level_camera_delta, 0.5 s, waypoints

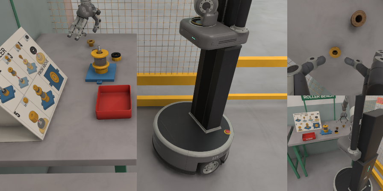R -321 542 1388, 0 100 0, -62 0 -79, 54, tips 0 -40 163, 30 122 160, 0 38 166, -30 125 157. Camera 1490, 1 59 81, 100 -1 0

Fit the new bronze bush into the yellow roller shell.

R498559501500500500495t500502499i500501499m500496497r500499501
